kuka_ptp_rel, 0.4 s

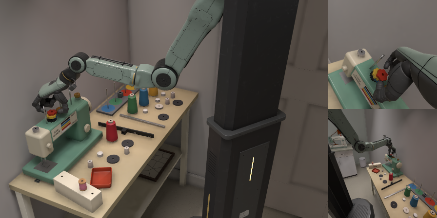R joints -51 21 79 8 -60 -12, 459 532 245, 2 5 -100, 48 88 6, 28, tips 22 23 129, 22 89 130, 8 52 89, -13 48 79. Torso joints 841. Base. Camera -918 764 1102, 74 -41 -54, -48 -88 0

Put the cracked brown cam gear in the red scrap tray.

PTP_REL {A1 1.19, A2 0.01, A3 3.01, A4 1.68, A5 -3.40, A6 -2.41}
GRIP(30.8)
SET_thumb({thumb_x -0.9, thumb_y -2.1, thumb_z 2.0})
SET_index({index_x -0.9, index_y 2.1, index_z 2.0})
